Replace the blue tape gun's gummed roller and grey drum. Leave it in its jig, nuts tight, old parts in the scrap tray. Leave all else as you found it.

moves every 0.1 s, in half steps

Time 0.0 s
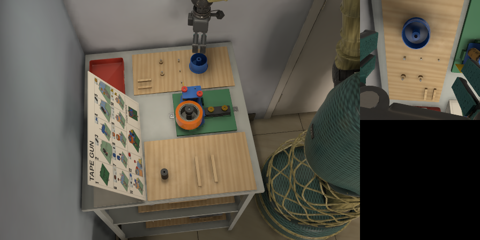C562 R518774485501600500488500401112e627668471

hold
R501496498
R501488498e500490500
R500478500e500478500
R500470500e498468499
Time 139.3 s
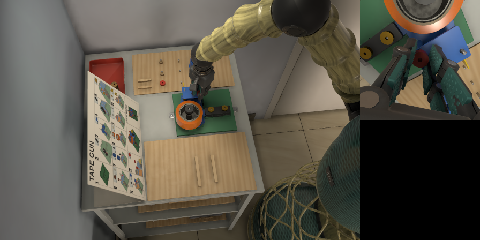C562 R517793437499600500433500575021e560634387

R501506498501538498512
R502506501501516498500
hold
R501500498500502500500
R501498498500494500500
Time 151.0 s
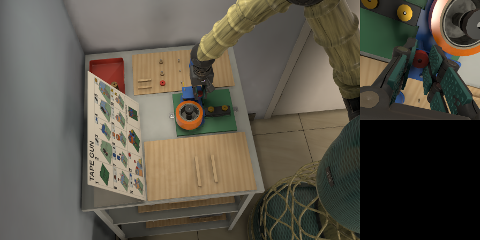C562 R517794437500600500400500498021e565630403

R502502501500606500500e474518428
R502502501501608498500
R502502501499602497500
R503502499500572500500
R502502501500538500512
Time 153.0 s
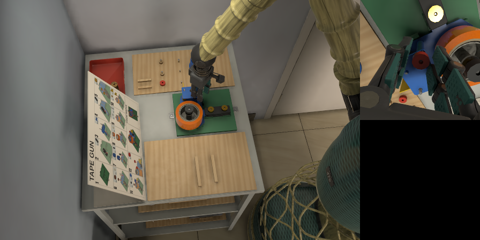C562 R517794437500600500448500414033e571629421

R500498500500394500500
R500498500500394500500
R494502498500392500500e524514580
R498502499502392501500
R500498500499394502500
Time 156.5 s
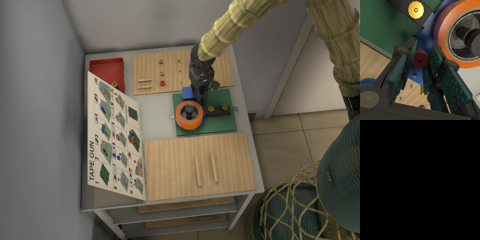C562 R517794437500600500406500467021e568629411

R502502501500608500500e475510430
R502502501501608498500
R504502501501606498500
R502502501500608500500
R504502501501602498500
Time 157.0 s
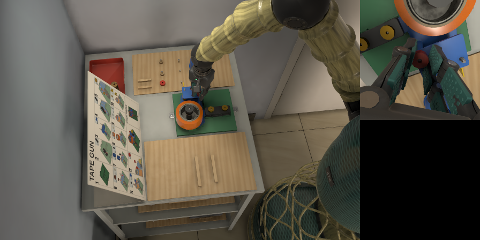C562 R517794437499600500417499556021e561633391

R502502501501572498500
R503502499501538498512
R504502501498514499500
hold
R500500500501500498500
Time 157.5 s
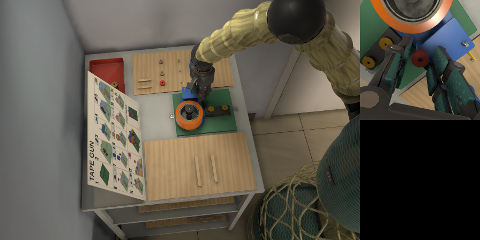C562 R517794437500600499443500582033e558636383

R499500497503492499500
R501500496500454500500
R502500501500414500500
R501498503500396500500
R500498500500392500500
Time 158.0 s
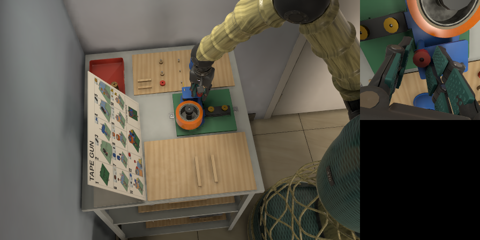C562 R518794437500600500405500531033e562633394

R497498497500392500500
R499502497500392500500
R500502500500394500500
R500498500500394500500e525494576
R501496498500394500500
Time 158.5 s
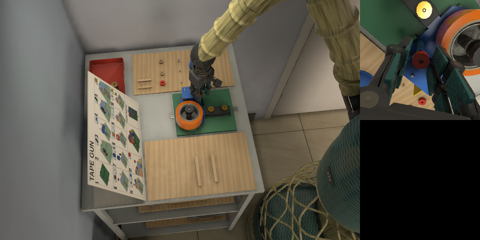C562 R517794437500600500425500434033e568630414

R501498498500392500500
R500500500500394500500
R500500500500394500500
R501500498502394501500
R491502497499394502500
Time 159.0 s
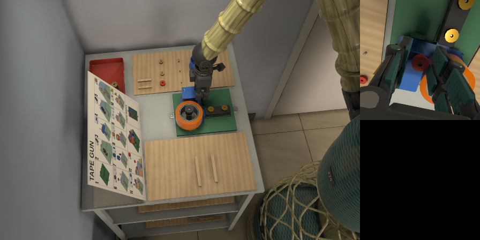C562 R518794437500600501517501401033e575630433

R492504497500394500500
R500500500500392500500
R504496499500392500500e531526591
R503498499500394500500
R500500500500394500500
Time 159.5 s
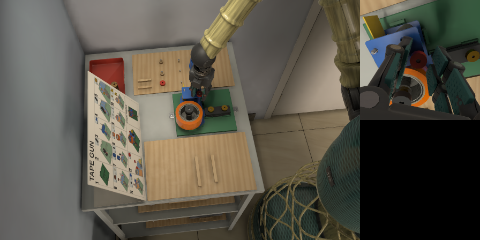C562 R517794437500600500593500464033e582636456

R499500502500400500500
R501502498500430500500
R499502496500460500500
R499500496500484500500
R501498498
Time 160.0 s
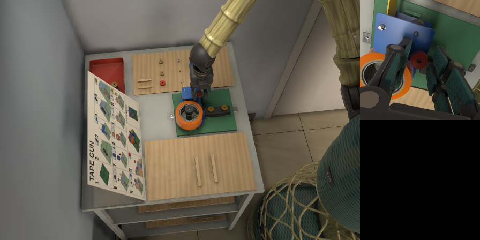C562 R517794437500600500600500510033e586643468

R502498501
R500500500500502500479
hold
hold
hold
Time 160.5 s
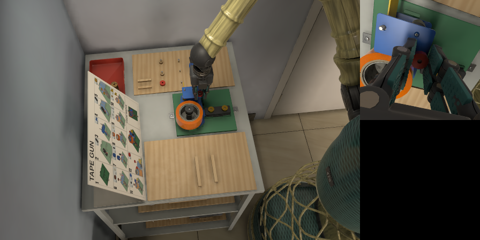C562 R517794437500600500600500509022e586643468

R503498499500508500500
R503498499500544500500
R501498498500584500500e481466439
R501498498500602500500
R502500501498610499500
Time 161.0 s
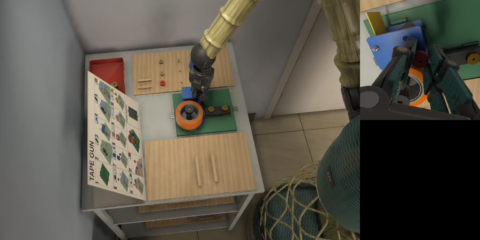C562 R517794436500600500586500449021e582637457

R501500503500610500500
R502500501501608498500
R500500500499606497500
R502500501498606499500
R502500501500606500500
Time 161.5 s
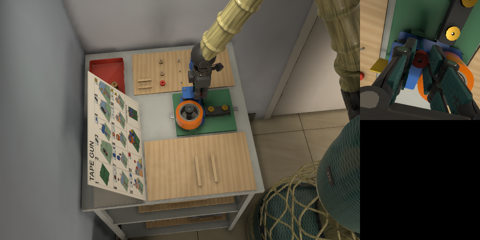C562 R517794437500600500501500400021e575630435

R502500501501606498500
R502500501498604499500
R502500501498606499500
R502502501500606500500
R503502499500606500500e479504436
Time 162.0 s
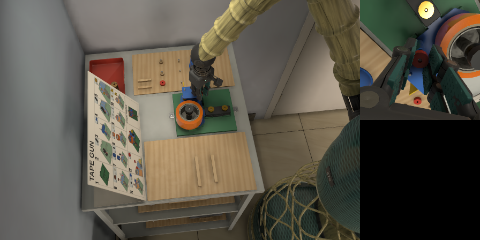C562 R517794437500600500416500446021e569629416

R503502499500606500500
R502502501500604500500
R502502501500606500500
R502502501500600500500
R502502501500572500500
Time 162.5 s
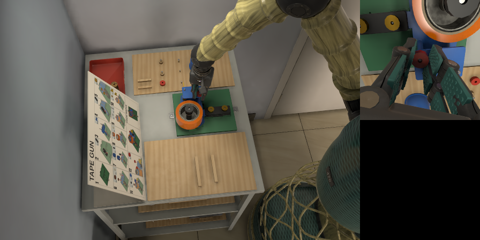C562 R517794437499600500406499535022e563632397

R502502501499542497500
hold
R502502501500508500500
hold
hold
R502502501500532500500
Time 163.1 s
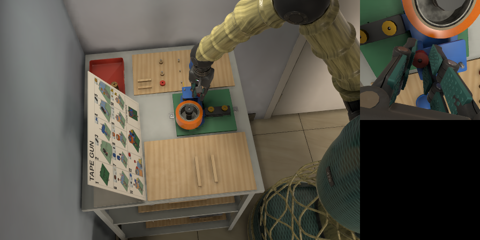C562 R517794437500600500411500545021e562633394

R502502501500558500500
R502502501500558500500
R504502501501538498500
R504502501501518498500
R502502501
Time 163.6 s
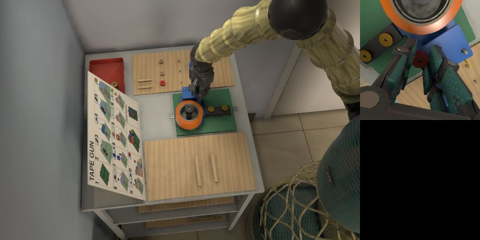C562 R517794437500600500432500573021e559635386

R502502501500502500500
hold
R502502501500502500512
hold
hold
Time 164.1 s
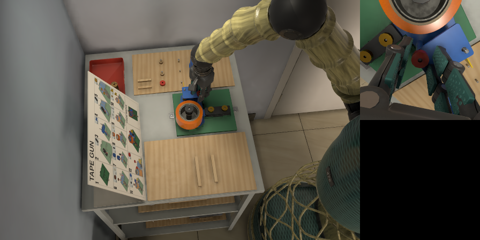C562 R517794437500600500433500574033e559636386

hold
R501496498
R501484498500498500500
R498470499500496500500
R491462508500486500500
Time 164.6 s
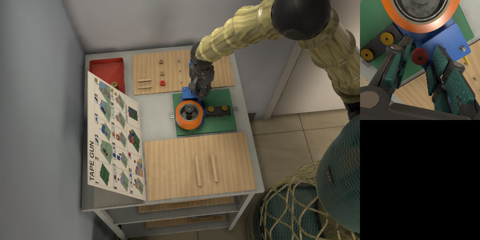C562 R517791437500600500432500573033e561634384

R480466514500476500500
R472482520500468500500
R469496523500464500500
R469504523500462500500
R470504521502462501500
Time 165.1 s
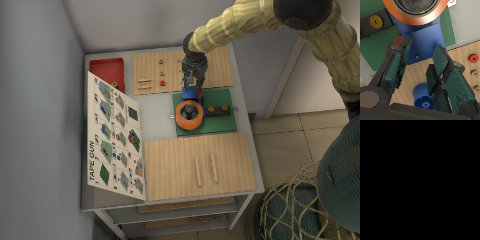C562 R510787442500600499413500550033e562633391

R470502521502462501500
R468502521500462500500
R468504521500462500500
R470504521500462500500
R470504521500462500500
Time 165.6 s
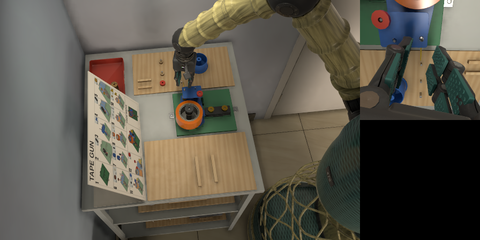C562 R501788448500600500401501516033e559635402

R470504521502462501500
R469506523501462503500
R470508521499462502500
R470510521500462500500
R470514521500464500500
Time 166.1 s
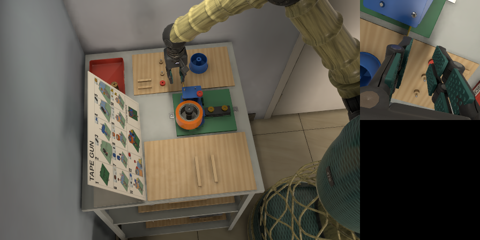C562 R493790455500600500402500479033e557639413

R468520521500462500500
R468524521502462501500
R469528523501464503500
R470534521499464502500
R470536521500462500500
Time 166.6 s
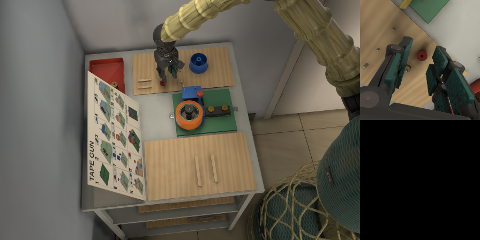C562 R484798461500600500416500446033e552646426

R472534520500464500500
R478524514499474502500
R489514509501484503500
R495506503502492501500
hold
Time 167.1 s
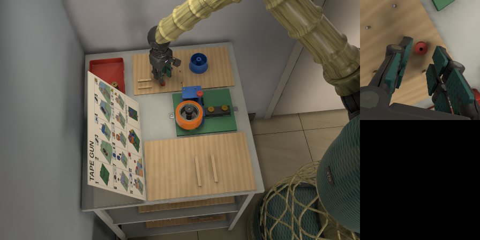C562 R479804465500600500429500429033e549653433

hold
hold
R502512501
R501528498
R499542497
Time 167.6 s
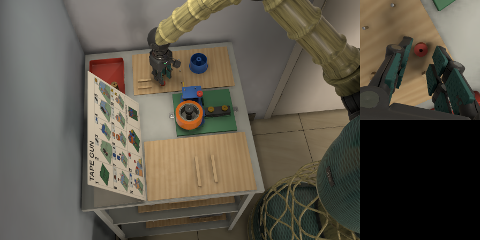C562 R479807464500600500429500429033e547655433

R498544499
R500536500499500502500
R503524499
R503512499
R501506498
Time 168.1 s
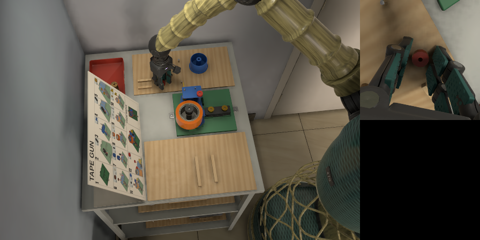C562 R479815464500600500429500429033e544660435

hold
hold
R502498501500500500479
hold
R501498498
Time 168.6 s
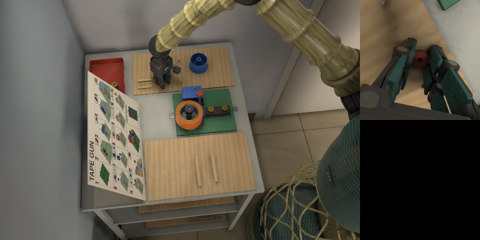C562 R479816465500600500429500429022e544660435

hold
hold
hold
R501486498
R501470498500498500500
R504448495500492500500
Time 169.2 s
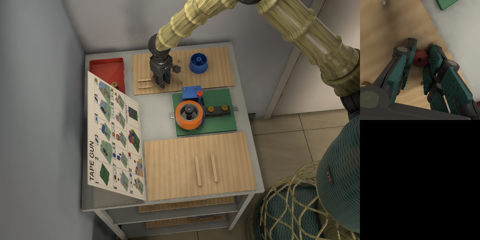C562 R479814464500600500429500429021e545658435

R510434491500486500500
R513440486500476500500
R518454483501468498500
R519466481501466498500
R517468480500466500500
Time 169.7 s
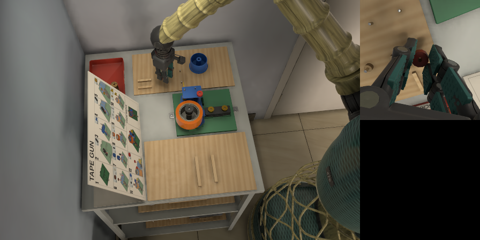C562 R483799461500600500448500414021e554647435

R518468479500464500500e535474516
R518468479500464500500e532476517
R517474480501464498500e530478512
R517478480501464498500
R518482479500466500500
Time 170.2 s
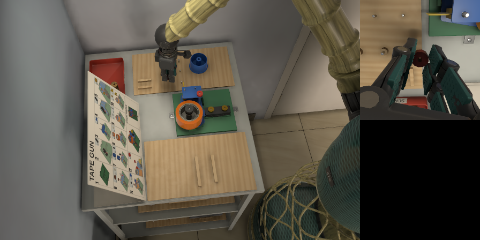C562 R487791455500600500481500402021e563641438

R520484479500466500500
R519486481500464500500
R517490480500466500500
R518490479500466500500
R520490479501464498500
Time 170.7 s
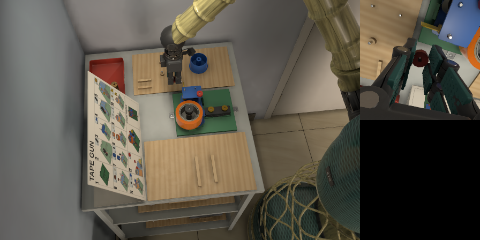C562 R492788450500600500513500401021e569638442

R520490479500464500500
R520492479500466500500
R517494480500466500500
R517494480500464500500
R518492479500464500500
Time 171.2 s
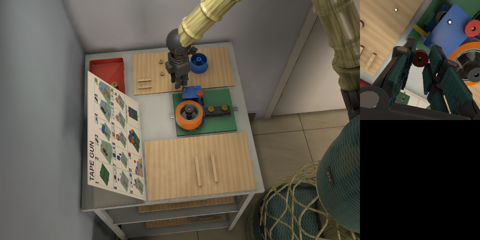C562 R497786444500600500546500411021e575636446

R517492480500466500500
R516494484501474498500
R510496489501482498500
R504498493500490500500
hold
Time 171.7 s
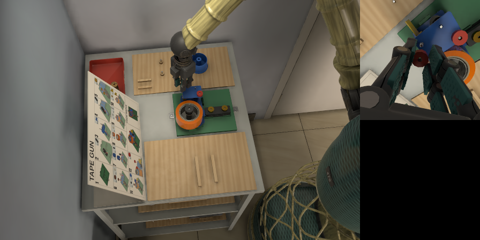C562 R500785441500600500564500423021e578635448

hold
hold
R502508501
R505516504
R506518506
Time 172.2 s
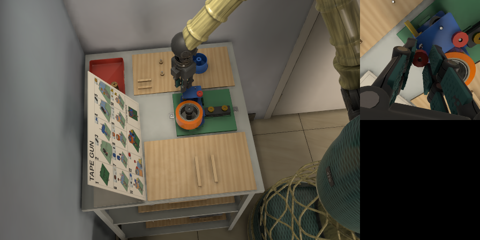C562 R501787441500600500564500423021e577636448

R506516506
R505512504
R504508501
R502508501
R502508501
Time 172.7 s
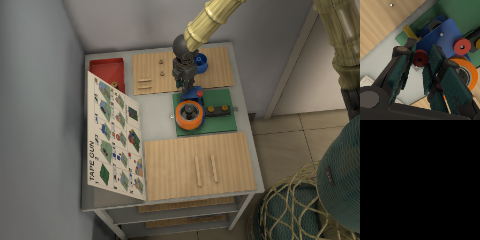C562 R502790442500600500564500423021e576637449

R500510500
R501510498
R501510498
R500510500
R500506500
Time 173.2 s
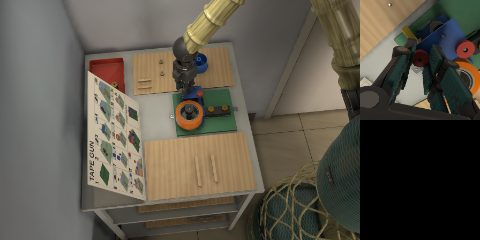C562 R502793442500600500564500423021e574638449

hold
hold
R500502500500544500500
R502502501500586500500
R501502498500602500500
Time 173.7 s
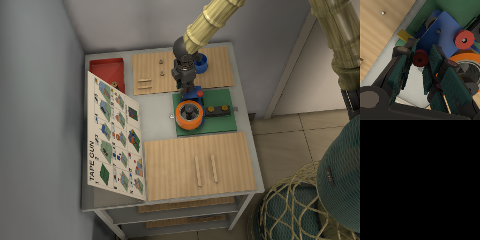C562 R502793442499600500537500407021e571636442

R502504501498604499500
R502504501498604499500e474492432
R502504501499604497500
R502504501499606497500
R502504501500604500500
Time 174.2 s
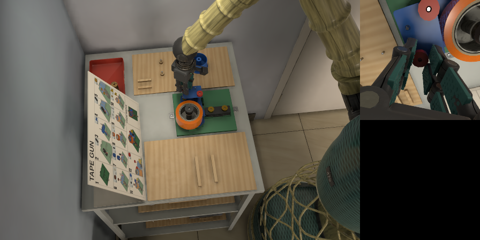C562 R502793442500600500443500418021e565634423

R502504501500604500500
R502504501500604500500
R502504501501604498500
R502504501501606498500
R502504501500606500500
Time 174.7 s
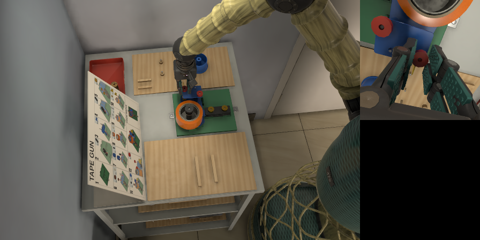C562 R502793442499600500400499501021e558636402

R502504501501604498500e473524425
R502506501499604497500
R502506501499598497500
R503506499501572498500
R503506499501540498512
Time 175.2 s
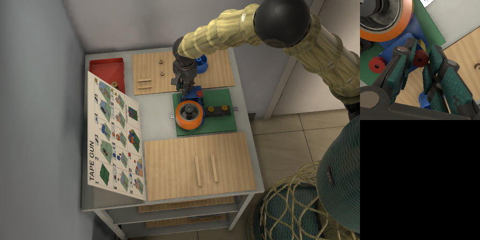C562 R502793442499600500437500577021e552642384

hold
R502504501501504498500
hold
R501498498500494500500
R501498498500456500500
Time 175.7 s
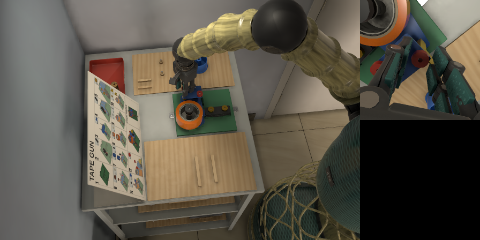C562 R502794442500600500441500581033e551643383

R502500501500414500500
R501500503500396500500
R500498500499392502500
R499498497499390502500
R501498498502392501500
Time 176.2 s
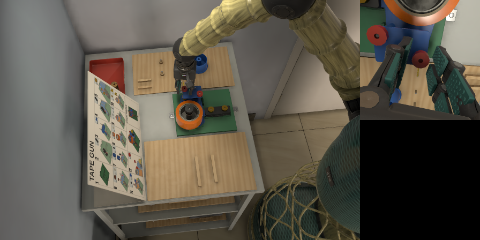C562 R502794442500600500400500500033e558636403

R500498500502394501500
R500498500500394500500
R500500500500392500500
R500500500500392500500
R501500498500394500500
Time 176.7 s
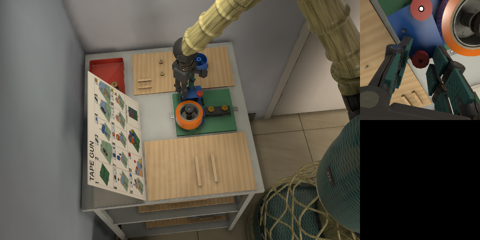C562 R502794443500600500448500415033e565634424

R501498498502394501500
R500498500502394501500
R501498498500392500500
R500500500500392500500
R500500500500392500500
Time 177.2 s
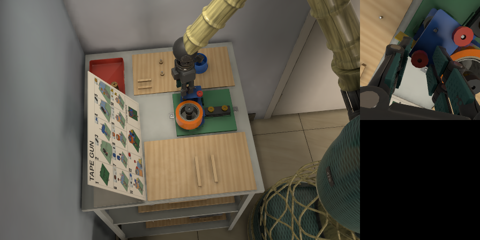C562 R502794442500600500546500411033e572637445

R500500500500394500500
R501498498502394501500
R501498498502392501500
R501498498500400500500e527542583
R500500500500430500500
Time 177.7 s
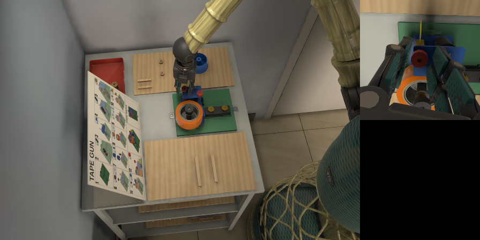C562 R502793442500600500600500491033e579646467

R500502500500462500500
R501500496500484500500
R501498496
hold
R500500500500502500478
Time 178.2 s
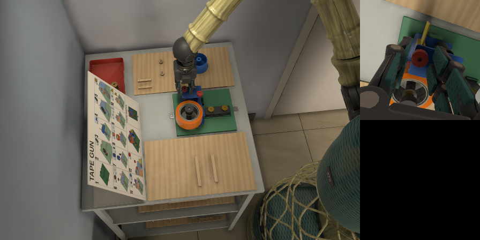C562 R502793442500600500600500509033e580648470

hold
R500500500
hold
R502498501500508500500
R503498499500546500500
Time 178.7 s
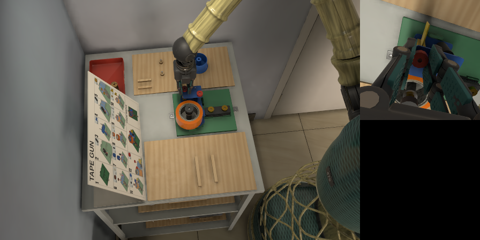C562 R502794442500600500600500507021e580648470

R501500498500586500500
R503500499500604500500
R502500501500608500500
R500500500501610498500e473470417
R500500500501608498500
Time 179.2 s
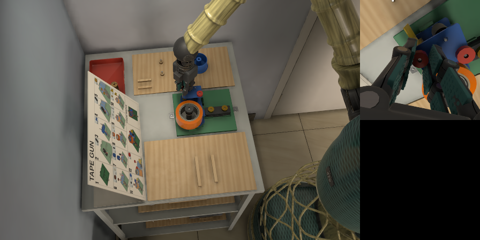C562 R502794442499600500565500424021e574639450

R500500500501608498500
R500500500501608498500
R500500500501608498500
R502500501500606500500
R502500501500606500500
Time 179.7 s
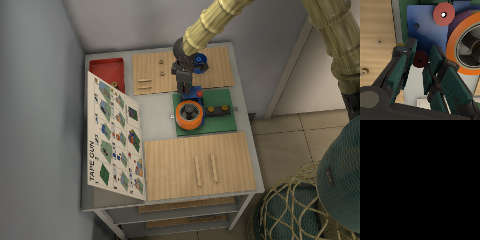C562 R502794442499600500469500405021e567634428

R502500501499606497500
R502500501498608499500
R502502501500608500500
R502502501501606498500
R502502501501606498500
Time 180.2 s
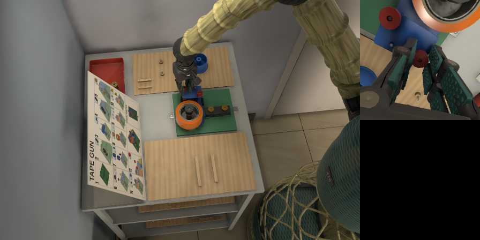C562 R502794442499600499403499477021e560635408

R502502501501608498500
R502502501501608498500e471522416
R502502501501608498500
R502502501501602498500
R502502501501572498500
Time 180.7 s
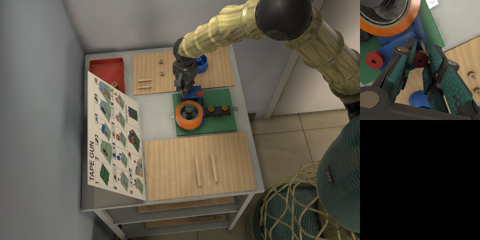C562 R502793442499600500429499570021e553641387

R502502501499538497512
R504502501499514497500
R502502501501504498500
hold
hold
